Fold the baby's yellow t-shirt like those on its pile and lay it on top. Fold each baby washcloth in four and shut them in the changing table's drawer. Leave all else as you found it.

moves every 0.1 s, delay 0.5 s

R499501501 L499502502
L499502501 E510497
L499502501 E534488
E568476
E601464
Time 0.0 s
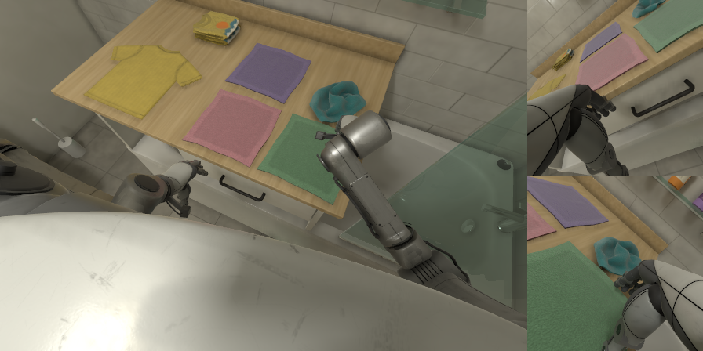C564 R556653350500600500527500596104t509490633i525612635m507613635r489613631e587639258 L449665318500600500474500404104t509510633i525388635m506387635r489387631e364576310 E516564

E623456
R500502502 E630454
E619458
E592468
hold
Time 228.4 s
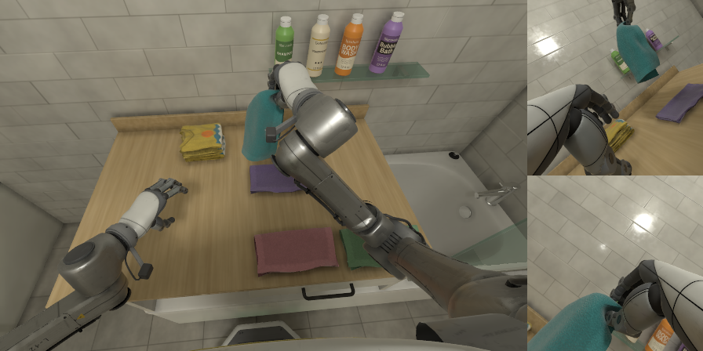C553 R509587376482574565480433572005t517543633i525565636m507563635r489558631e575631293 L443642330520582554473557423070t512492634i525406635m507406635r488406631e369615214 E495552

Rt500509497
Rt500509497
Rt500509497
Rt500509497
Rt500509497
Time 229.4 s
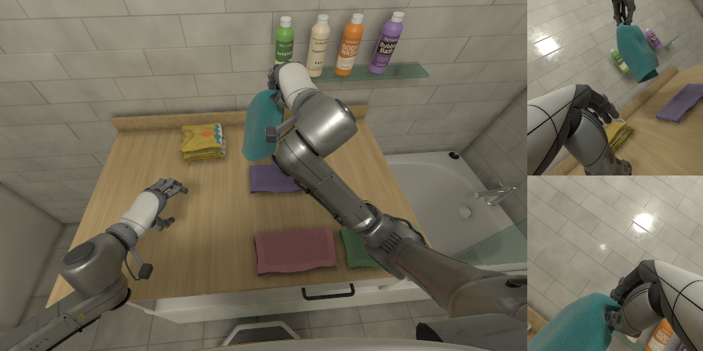C553 R509587376482574565480433572005t517543633i525565636m507563635r489558631e575631293 L443642330520582554473557423070t512492634i525406635m507406635r488406631e369615214 E495552

Rt500509497
Rt500509497
Rt500509497
Rt500509497
Rt500509497
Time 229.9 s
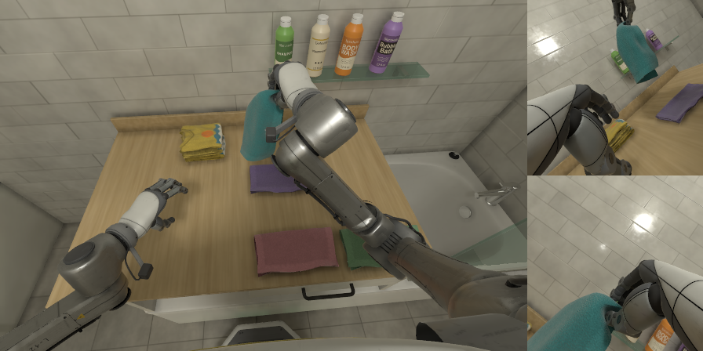C553 R509587376482574565480433572005t517543633i525565636m507563635r489558631e575631293 L443642330520582554473557423070t512492634i525406635m507406635r488406631e369615214 E495552

Rt500509497
Rt500509497
Rt500509497
Rt500509497
Rt500509497
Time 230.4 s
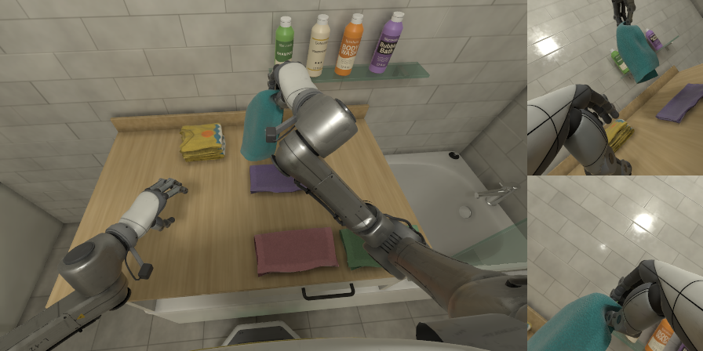C553 R509587376482574565480433572005t517543633i525565636m507563635r489558631e575631293 L443642330520582554473557423070t512492634i525406635m507406635r488406631e369615214 E495552

Rt500509497
Rt500509497
Rt500509497
Rt500509497
Rt500509497
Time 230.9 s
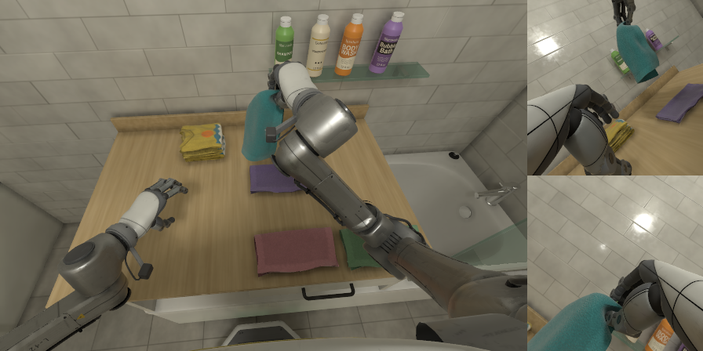C553 R509587376482574565480433572005t517543633i525565636m507563635r489558631e575631293 L443642330520582554473557423070t512492634i525406635m507406635r488406631e369615214 E495552

Rt500509497
Rt500509497
Rt500509497
Rt500509497
Rt500509497 B499504500
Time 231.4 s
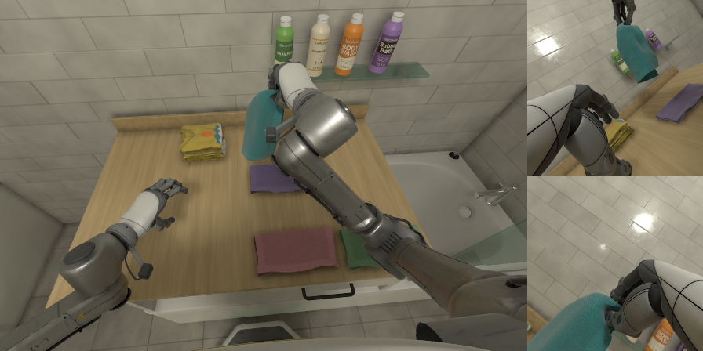C553 R509587376482574565480433572005t517543633i525565636m507563635r489558631e575631293 L443642330520582554473557423070t512492634i525406635m507406635r488406631e369615214 E495552

Rt500509497 B496514500
Rt500509497 B491529500
Rt500509497 B486542499
Rt500509497 B482553499
Rt500509497 B479559500
Rt500509497 B480560500
Rt500509497 L511500508 B484556500
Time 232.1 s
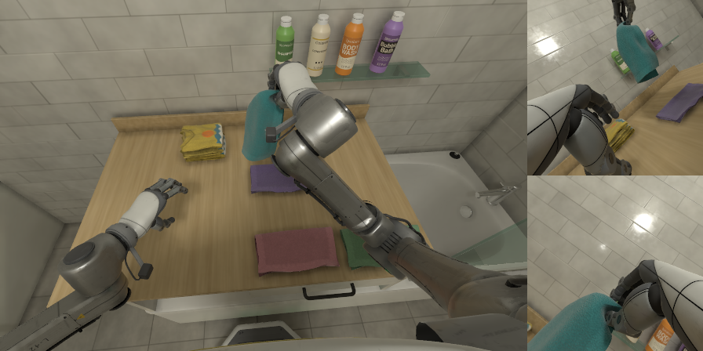C553 R509588376482574565481433572005t517543633i525565636m507563635r489558631e574631293 L442642330519582554472557423070t512492634i525406635m507406635r488406631e367615213 E495552

Rt500509497 B489548499
Rt500509497 B493537498
Rt500509497 B496523499
Rt500509497 B499510500
Rt500509497
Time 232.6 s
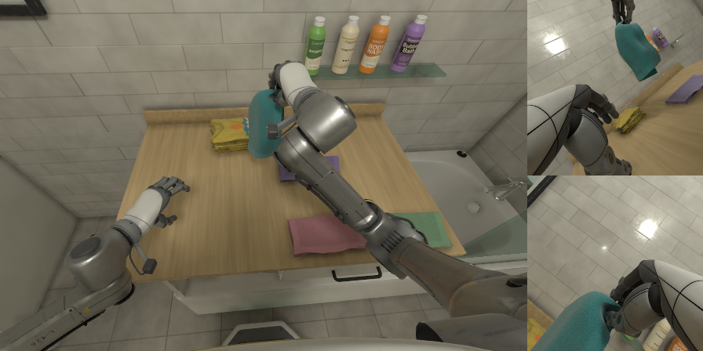C552 R513586382484574565479433571005t517543633i525565636m507563635r489558631e588631302 L448643336521581555474559423070t512492634i525406635m507406635r488406631e380616228 E495552

Rt500509497
Rt500509497
Rt500509497 L503500501
Rt500509497
Rt500509497
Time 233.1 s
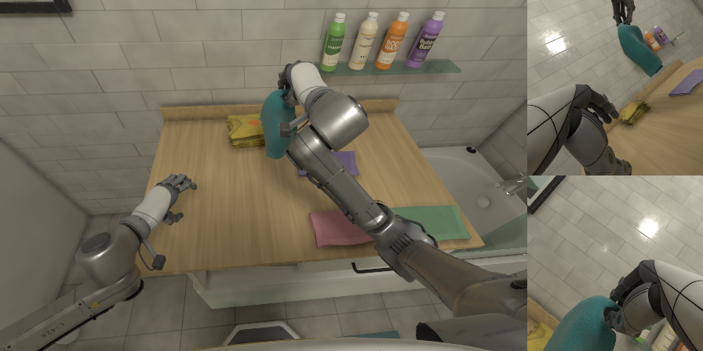C552 R517587383483574565480433571005t517543633i525565636m507563635r489558631e589631299 L451643337520582554472557423070t512492634i525406635m507406635r488406631e378617229 E495552

Rt500509497
Rt500509497
Rt500509497
R502500498t500509497 L503499499
Rt500509497
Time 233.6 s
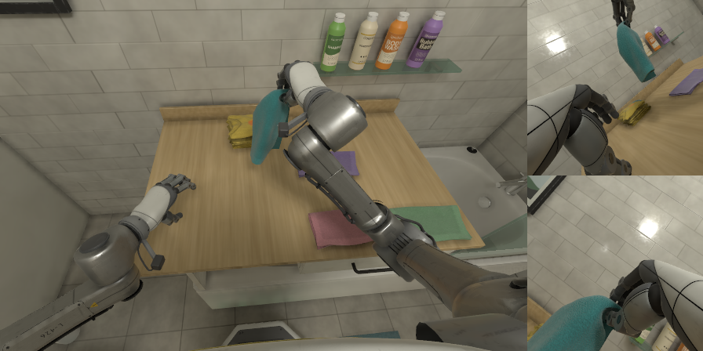C552 R516587382483574565480433571005t517543633i525565636m507563635r489558631e587631299 L450643336520582554472557423070t512492634i525406635m507406635r488406631e376617228 E495552

Rt500509497
R502501500t500509497
Rt500509497
Rt500509497
Rt500509497
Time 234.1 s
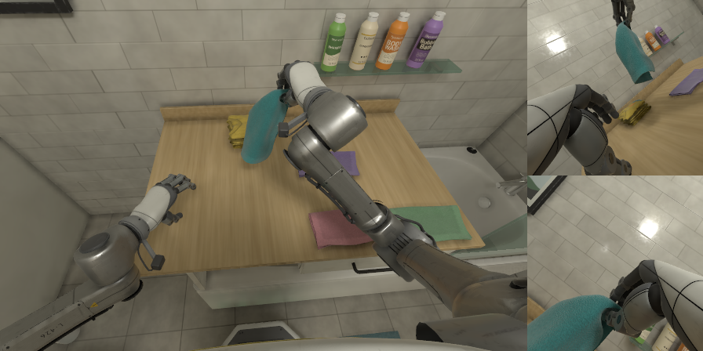C552 R516587382483574565480433571005t517543633i525565636m507563635r489558631e587631299 L450643336520582554472557423070t512492634i525406635m507406635r488406631e377617228 E495552

Rt500509497
R502500499t500509497 L502499500501500500500i500501500m500501500r500501500
R501496499501501500500t500509497 L503496500503502498500
R501492500t500509497 L503493500506503496500t500498500
R500490500501502501500t500509497 L503491500508504495500t500499500
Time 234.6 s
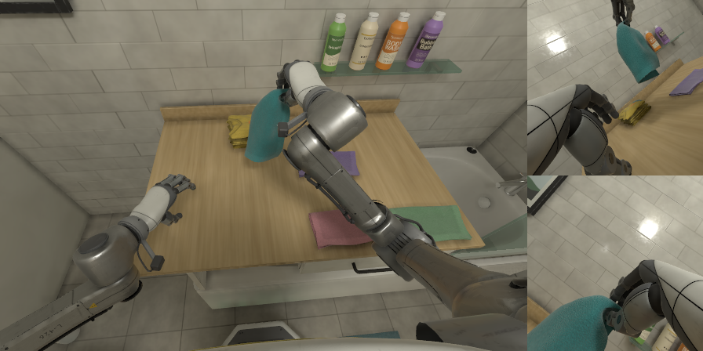C552 R516587382483574565480433571005t517543633i525565636m507563635r489558631e587631299 L450643336520582554472557423070t512492634i525406635m507406635r488406631e377617228 E495552

R500489499501503501500t500509497 L504490500509504495500t500499500i500501500r500501500
R499488499501503501500t500509497 L505490501510505495500t500499500m500501500
R499488499501503500500t500509497 L505489502510505495500r500501500
R499488500501503500500t500509497 L506489503511505494500t500495500i500503500m500502500
R499487500502503500500t500509497 L507488503511505494500t500499500i500501500m500501500r500501500
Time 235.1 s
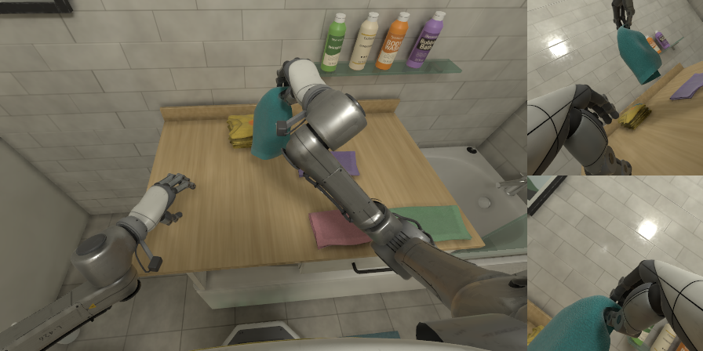C552 R516585382483574566481432571005t517543633i525565636m507563635r489558631e586631300 L450641336523579557472561426069t512492634i525407635m507407636r488406631e378618226 E495552

R499486500502503501500t500509497 L508489503511505493500t500495500i500503500m500502500
R498486499502503501500t500509497 L509488504512506493500t500499500i500501500m500501500r500502500
R498486499501503501500t500509497 L510488505513506493500t500501500
R497486499501503501500t500509497e473483521 L510488506513506493500t500501500m500501500
R497486499501503501500t500509497e480479524 L511488506513506493500r500501500
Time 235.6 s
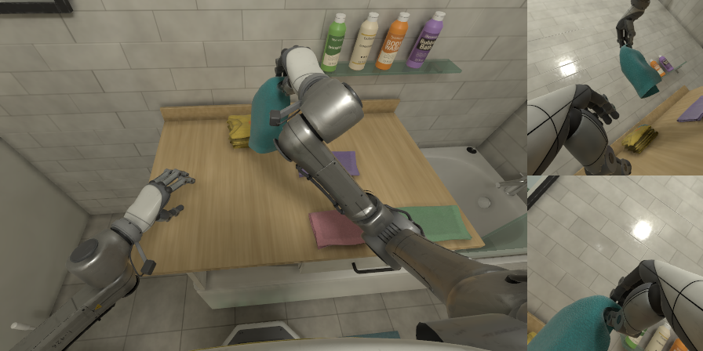C552 R514578382486572568485431571005t517543633i525565636m507563635r489558631e581629305 L452635337535566567473575440065t512490634i525408635m507408636r488407631e389627216 E495552

R498485499502504500500t500509497e484476526 L512488507513506493500r500501500
R498485498502504500500t500509497e479478523 L513488507513507492500t500499500i500501500m500501500r500501500
R497486498502503501500t500509497e472481520 L514489507513506492500r500501500
R496486498501503501500t500509497 L514489507513504492500t500495500i500503500m500502500r500501500
R496487498501504500500t500509497 L515490508513501492500t500499500i500501500m500501500r500501500
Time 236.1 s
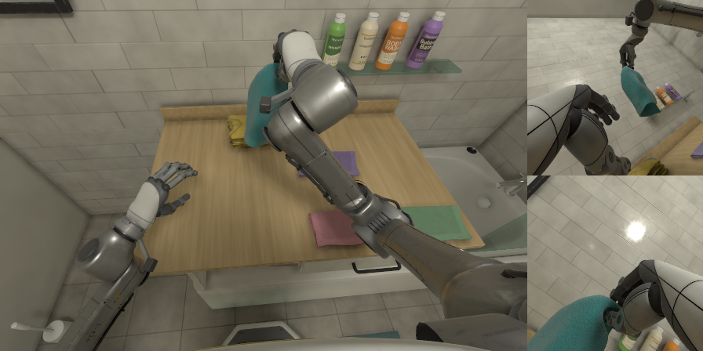C552 R512571382489570570489429569005t517543633i525565635m507563635r489558631e575625310 L456628340549546574477589460062t512488634i525410635m507409636r488409631e408639213 E495552

R496487498502504500500t500509497e474478518 L517490509513498492500
R496487498502503500500t500509497e476478518 L520491509513497491500t500501500m500501500r500501500
R498487498502503501500t500509497e473480516 L521491510512496491500e527505516
R496488498502504501500t500509497e468482514 L522491511512496492500t500499500i500501500r500501500e518503518
R495488498502504500500t500509497 L522491512512497492500t500499500e514501520
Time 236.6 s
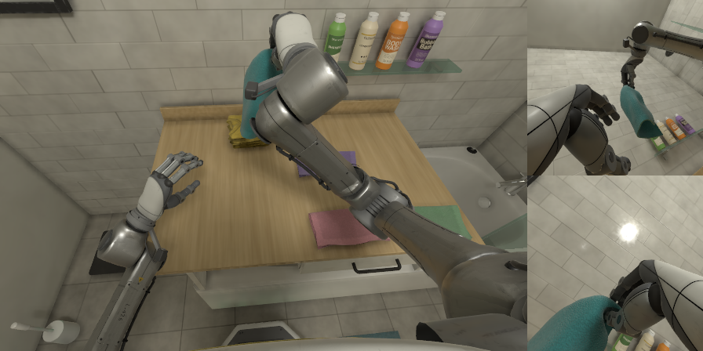C552 R510562381493568573494427568005t517543633i525565635m507563635r489558631e573618317 L462620344561520577487598484059t513486634i525412635m507411636r488410631e423646220 E495552

R494489497502503500500t500509497 L522492512512497492500m500501500r500501500e513501522
R496490497501503500500t500509497 L523493513511497492500e510500523
R496491498501503500500t500509497 L524493513510497493500e508499524
R497490498501503500500t500509497 L524493513510497493500e505498525
R496491498502503501500t500509497 L523494513510497493500e502498526
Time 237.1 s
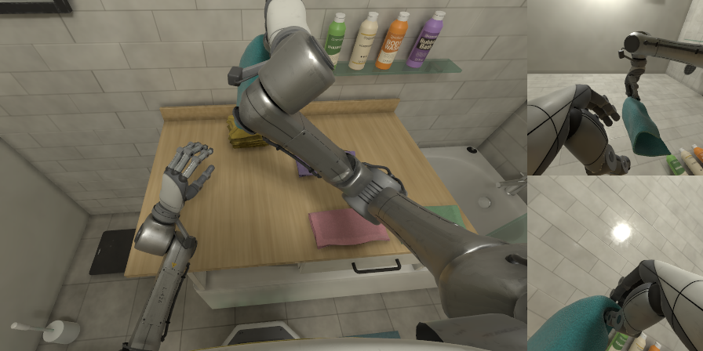C552 R507555380498565576498424565005t517543633i525565635m507563635r489558631e568611322 L470614349558493581503600507057t513486634i525412635m507412636r488412631e442650228 E495552

R496492497502503501500t500509497 L522495513509497494500e500497527
R496493498501503500500t500509497 L521495512508498494500m500501500r500501500e498496526
R497493498501502500500t500509497 L521495511508498495500i500501500e497495526
R498494498501502500500t500509497 L518496510507498496500e495496524
R500497498t500509497 L512498506504499498500e492498514
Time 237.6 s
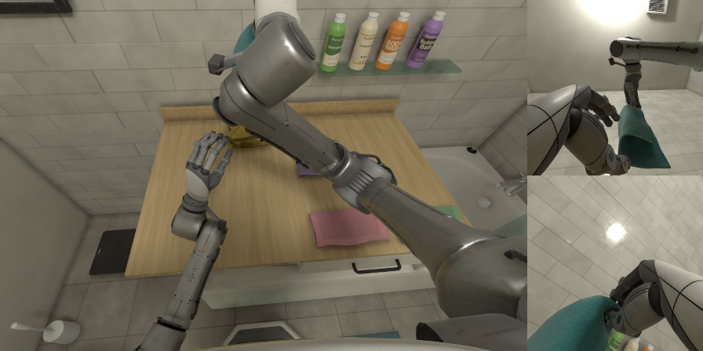C552 R504550379503563577501423563005t517543633i525565635m507563635r489558631e563607326 L481609356551469580516595527056t513485634i525413635m507413636r489412631e453650240 E495552

Rt500509497 Le490500504
Rt500509497 L502501499500500500500
Rt500509497
Rt500509497
Rt500509497
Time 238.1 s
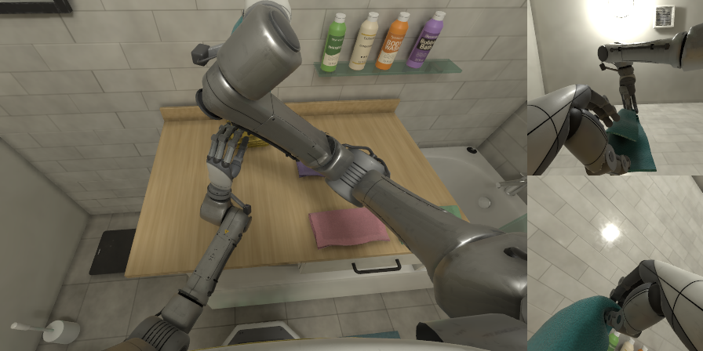C552 R501546378506561579504421561005t517543633i525565635m507562635r489558631e558603328 L490605362543451576524587542055t513485634i525414635m507414636r489413631e457648254 E495552

Rt500509497
R503501501t500509497 L501501500
R503501501t500509497 L501501500
R503501501t500509497
R503501500t500509497
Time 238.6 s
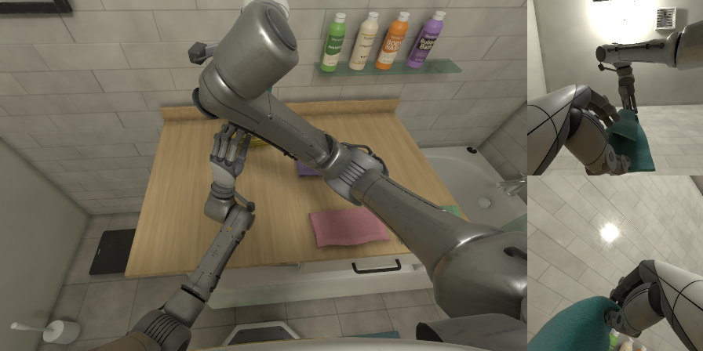C552 R501545378506561579504421561005t517543633i525565635m507562635r489558631e558602328 L491605363543450575525587544055t513485634i525414635m507414636r489413631e457648256 E495552

Rt500509497
Rt500509497
Rt500509497
Rt500509497
Rt500509497
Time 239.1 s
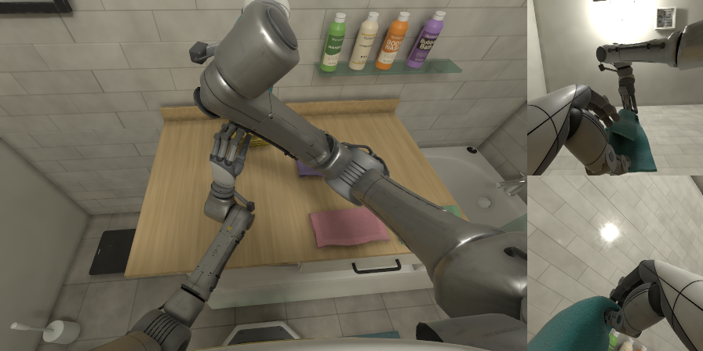C552 R501545379506561579504421561005t517543633i525565635m507562635r489558631e558603328 L491605363543450575524587543055t513485634i525414635m507414636r489413631e457648256 E495552

Rt500509497
Rt500509497
Rt500509497
Rt500509497
Rt500509497
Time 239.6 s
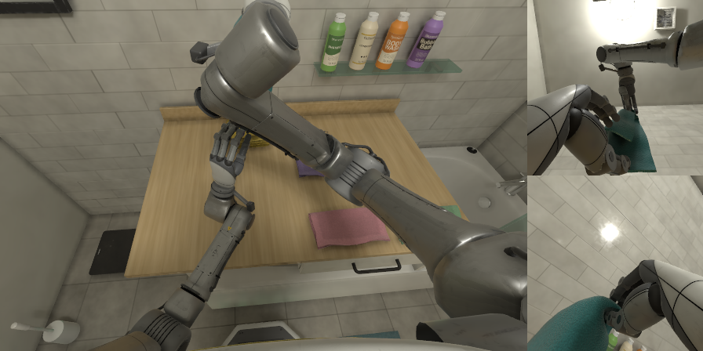C552 R501545379506561579504421561005t517543633i525565635m507562635r489558631e558603328 L491605363543450575524587543055t513485634i525414635m507414636r489413631e457648256 E495552

Rt500509497
Rt500509497
Rt500509497
Rt500509497
Rt500509497
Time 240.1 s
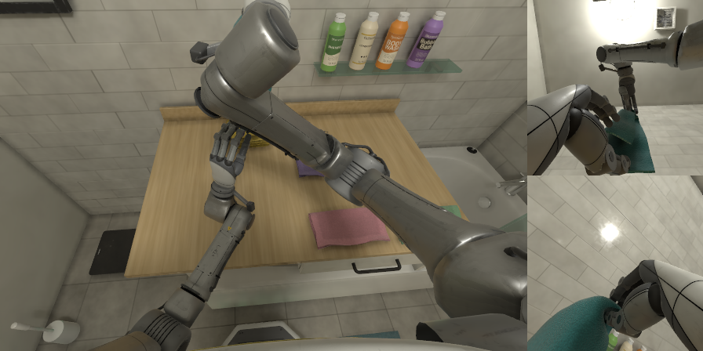C552 R501545379506561579504421561005t517543633i525565635m507562635r489558631e558603328 L491605363543450575524587543055t513485634i525414635m507414636r489413631e457648256 E495552

Rt500509497
Rt500509497
Rt500509497
Rt500509497
Rt500509497
